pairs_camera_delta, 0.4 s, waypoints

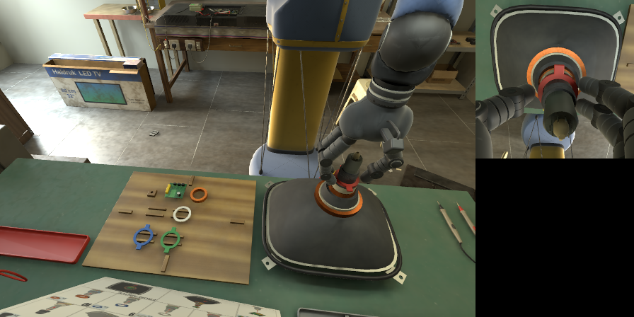R 234 31 511, 0 71 70, -99 -9 9, 51, tips 0 -36 176, 15 38 178, -15 37 178. Base. Camera 625, -1 -71 -70

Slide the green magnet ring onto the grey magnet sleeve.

position x=-1 y=-12 z=-14 grip=+1 thumb thumb_x=+0 thumb_y=-2 thumb_z=+0 index index_x=+0 index_y=-1 index_z=+0 middle middle_x=+0 middle_y=-1 middle_z=+0 | base forward=+0 left=+0 turn_left=+0.0
